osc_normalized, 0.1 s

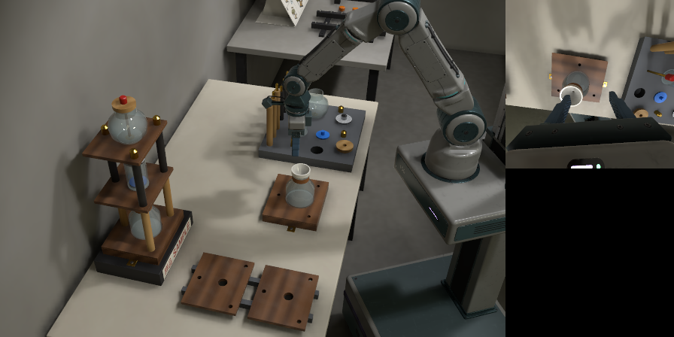R 465 -209 174, 1 0 -100, -29 -96 0, 72. Base. Camera 944 1205 1325, -18 -75 -64, -97 25 -2

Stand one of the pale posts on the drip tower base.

[0.008, -0.137, 0.050, 0.000, 0.006, 0.092, 0.18, 0.000, 0.000, 0.000]
